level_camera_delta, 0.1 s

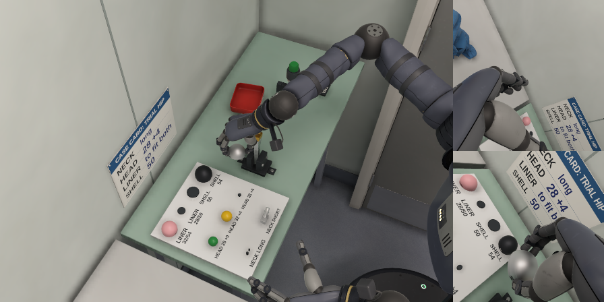R -9 1080 806, -8 99 10, -100 -8 0, 39, tips 15 18 124, 24 72 125, 7 72 125, -10 42 56, -22 41 52. L 69 890 383, -52 14 84, 80 -26 54, 96, tips 15 12 123, 21 -106 124, 4 -106 125, -13 -107 122, -28 -104 102. Camera 2058, -3 80 60, 100 3 0

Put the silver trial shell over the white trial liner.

R510474513490514498485t502527493i498488497m499486496r500501499l500501499 L500500500
